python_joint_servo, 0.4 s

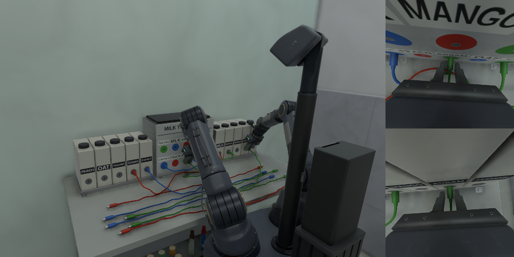R joints 14 40 -17 68 11 38 -36, 642 -453 73, 50 0 -87, 0 -100 0, 24. L joints -22 53 5 75 -53 43 56, 643 -2 72, 50 0 -86, 0 -100 -1, 24. Torso joints 427. Base. Camera -468 657 632, 82 -50 -27, -52 -86 3
right.servo_j([0.243, 0.700, -0.301, 1.185, 0.196, 0.665, -0.622])
right.gripper.move(0.024)
left.servo_j([-0.390, 0.927, 0.088, 1.301, -0.920, 0.750, 0.975])
left.gripper.move(0.024)
torso.move(0.427)
base.move(0.000, 0.000, 0.000)

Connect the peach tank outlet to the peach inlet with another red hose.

right.servo_j([0.228, 0.642, -0.311, 1.216, 0.182, 0.692, -0.615])
left.servo_j([-0.394, 0.829, 0.157, 1.304, -0.897, 0.865, 0.935])
torso.move(0.428)
